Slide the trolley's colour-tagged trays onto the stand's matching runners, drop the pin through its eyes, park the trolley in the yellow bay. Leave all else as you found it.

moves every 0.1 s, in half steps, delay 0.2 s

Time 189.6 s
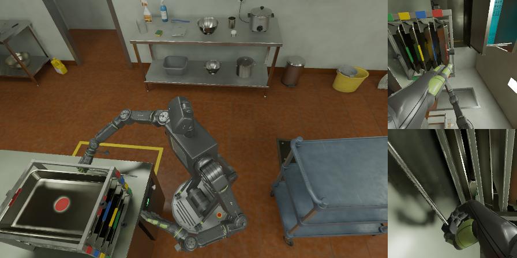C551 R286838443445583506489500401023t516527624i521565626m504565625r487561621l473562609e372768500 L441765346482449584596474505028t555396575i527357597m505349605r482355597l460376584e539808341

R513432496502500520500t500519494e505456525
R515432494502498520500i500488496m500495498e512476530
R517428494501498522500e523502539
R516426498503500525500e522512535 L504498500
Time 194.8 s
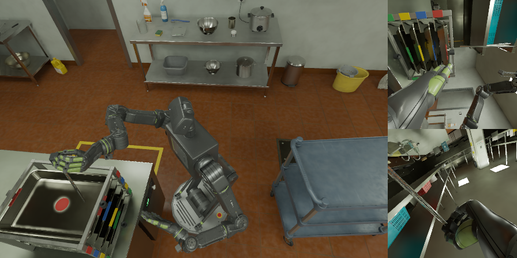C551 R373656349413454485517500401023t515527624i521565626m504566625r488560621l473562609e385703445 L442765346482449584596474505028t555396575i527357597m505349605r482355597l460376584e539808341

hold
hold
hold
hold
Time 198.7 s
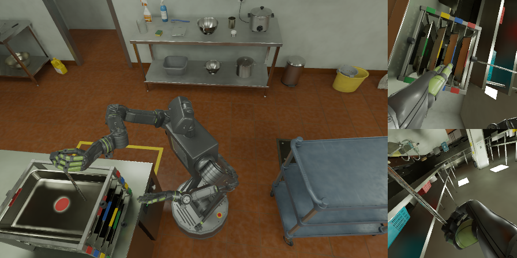C551 R373656350412454485517500401023t515527624i521565626m505566625r488559620l473562609e385703445 L421790382447425539583466545028t555396575i527357597m505349605r482355597l460376584e536819404

R504500499499500492500 L528464451486520500500
R504500499501500492500 L533458442484524500500
R504498500501500492500 L534454438482528500500
R504498500501500492500 L534452440482528500500
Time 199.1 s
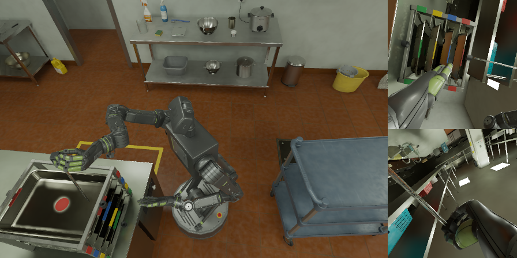C551 R373657350410458485517499401023t515527624i521565626m505566624r488559620l473562609e386703445 L426784374453429552587469537028t555396575i527357597m505349605r482355597l460376584e541820386

R504498502501500492500 L534454440482528500500
R503498504501500490500 L534454440482528500500
R501498506499500492500 L533454442482526502500e497458409
R501498506499500494500 L531456445484524502500e494460421
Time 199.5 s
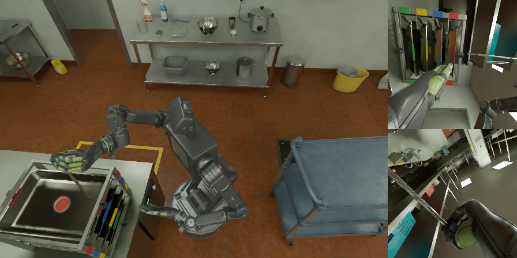C551 R374657349408464484517500401023t515527624i521565626m505565624r488559620l473562609e387702444 L434775360465438570594472522028t555396575i527357597m505349605r482355597l460376584e544814359

R501498504500500496500 L528458449486524500500e488464432
L521468464488518501500e485478456
L513480479492510501500e484494480
L505490493
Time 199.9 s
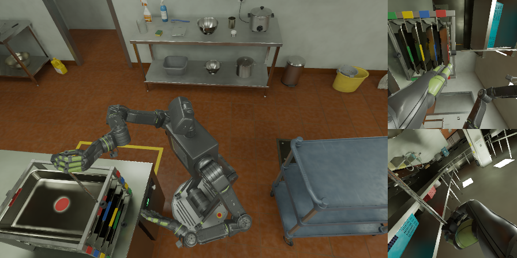C551 R374658349406469484517499401023t515527624i521565626m505565624r488559620l473562609e387701443 L441766348479447582596474507028t555396575i527357597m505349605r482355597l460376584e543805341

L502496500
L501498504500500500500
hold
hold
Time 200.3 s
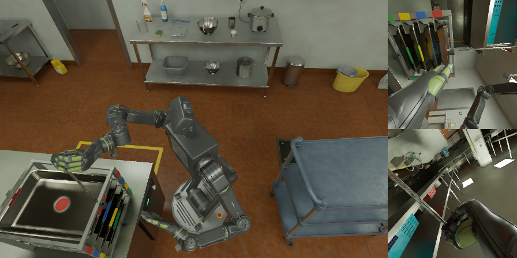C551 R374658349406469484517499401023t515527624i521565626m505565624r488559620l473562609e387701443 L442764346482449584596474505028t555396575i527357597m505349605r482355597l460376584e542804338

Rt500518495i500488496m499494498r500500501
R500498504
L500498504
Rr500498500
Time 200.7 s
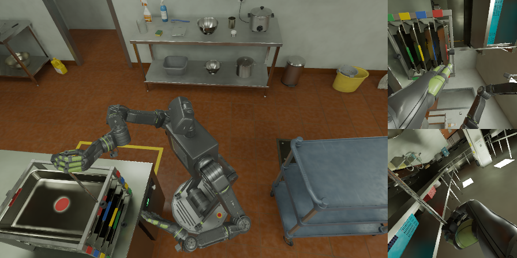C551 R374658349406469484517499401023t515527624i521565626m504565624r488559621l473562609e387701443 L442765346482449584596474505028t555396575i527357597m505349605r482355597l460376584e542804338

L500498504
hold
hold
R501498504r500501500
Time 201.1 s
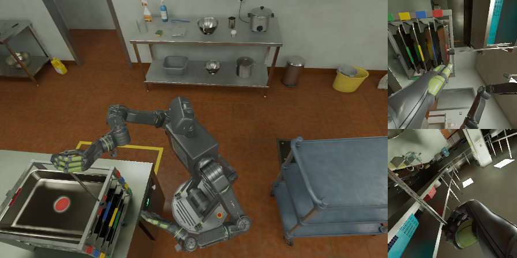C551 R374658349406469484517499401023t515527624i521564626m503565625r488558621l473562609e387701443 L442765346482449584596474505028t555396575i527357597m505349605r482355597l460376584e542804338

R501500504500500498500
R501504504
R501508504498500498500r500499499
R499510506
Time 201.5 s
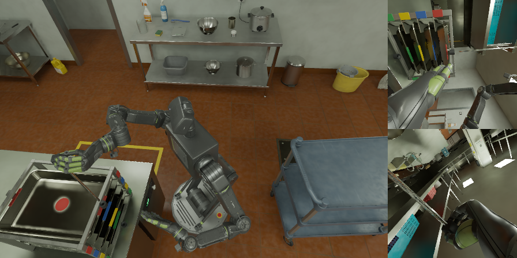C551 R374658349406469484517499401023t515527624i521564626m503566625r487558621l473562609e387701443 L442765346482449584596474505028t555396575i527357597m505349605r482355597l460376584e542804338

R499514506
R500522504
R500530504
R500538504
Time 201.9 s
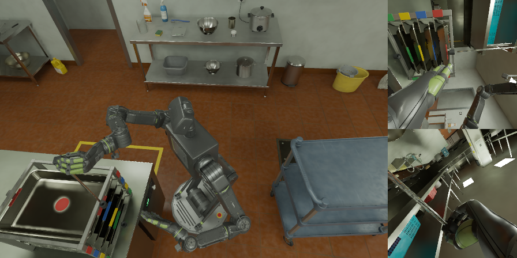C551 R374662349406470484517498401023t515527624i521564626m503566625r487558620l473562609e386703443 L442765346482449584596474505028t555396575i527357597m505349605r482355597l460376584e542804338

R501548504
R501564504e482524502
R501574504e479530503
R500582504e478538499
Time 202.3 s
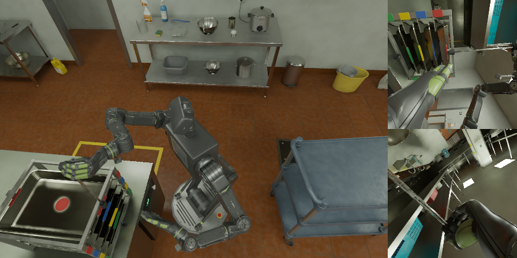C551 R374672349406470484517498401023t515527624i521565626m503566625r487558620l473562609e383707443 L442765346482449584596474505028t555396575i527357597m505349605r482355597l460376584e542804338

R500588504e478542497
R501586504e480544496
R502588502e483544494
R502590502e485544494
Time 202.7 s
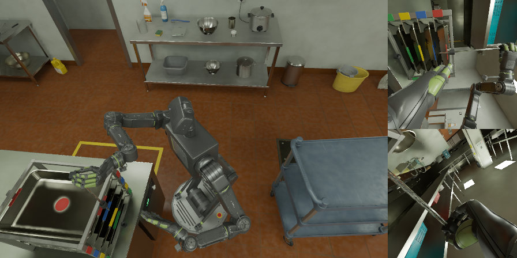C551 R374691349406470484517498401023t515527624i521564625m503566625r487558620l473562609e378715444 L442765346482449584596474505028t555396575i527357597m505349605r482355597l460376584e542804338

R501588504e487544492
R501588504e489548491 L501498504
R500586504e489550493
R500588504e491550493
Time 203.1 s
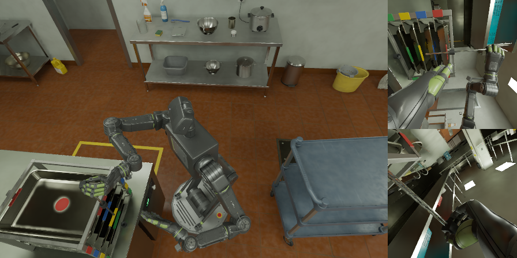C551 R374712349406470484517498401023t515527624i521564625m503566625r487558620l473562609e374725443 L442765346482449584596474505028t555396575i527357597m505349605r482355597l460376584e542804338

R501586504e493546493
R502582502e495548491
R502576502e497546492
R502562502e499534494
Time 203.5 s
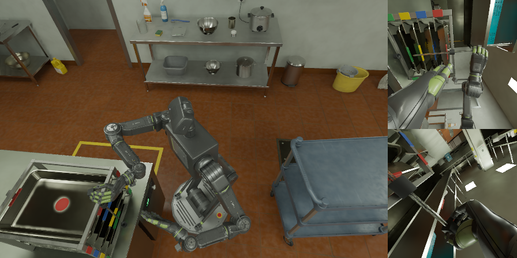C551 R374731349406470485517498401023t514527624i521564625m503566625r487557620l473562609e372736442 L442765346482449584596474505028t555396575i527357597m505349605r482355597l460376584e542804338

R501546504
R501530504
R502516502
R502506502
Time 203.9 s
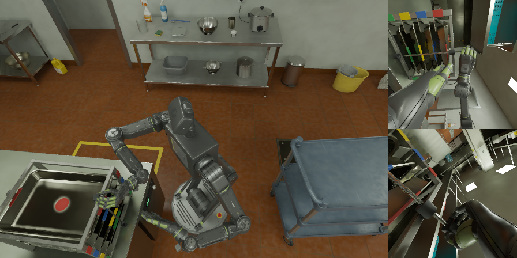C551 R374745349406470485517498401023t514527624i521564625m503566625r487557620l473562609e372744440 L442765346482449584596474505028t555396575i527357597m505349605r482355597l460376584e542804338

hold
hold
hold
R499496506
R497496508
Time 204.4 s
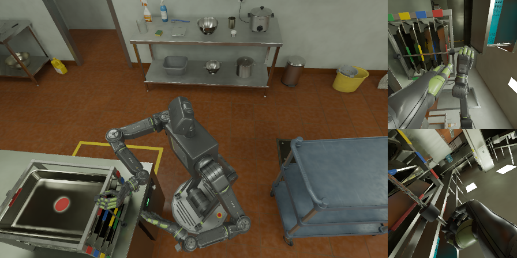C551 R374747349406470485516498401023t514527624i521564625m503566625r487558620l473562609e372746440 L442765346482449584596474505028t555396575i527357597m505349605r482355597l460376584e542804338

R495500507
R497504506
R500508504
R500508502
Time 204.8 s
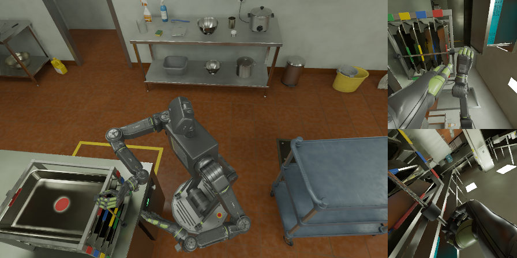C551 R373747350406470485516498401023t514527624i521564625m503566625r487557620l473562609e371746441 L442765346482449584596474505028t555396575i527357597m505349605r482355597l460376584e542804338

R502508502
R501506504
R501506504
R500508504t502518495i499489497
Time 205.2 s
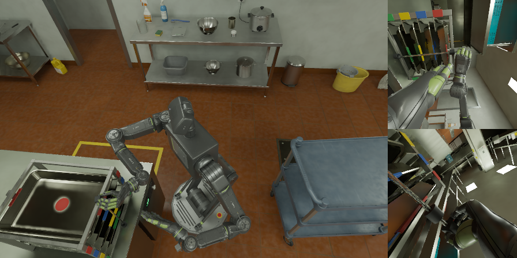C551 R373749350406470485516498401023t514527624i521564625m503566625r487557620l473562609e371748440 L442765346482449584596474505028t555396575i527357597m505349605r482355597l460376584e542804338

R500508504
R500508504
R502508502
R502508502
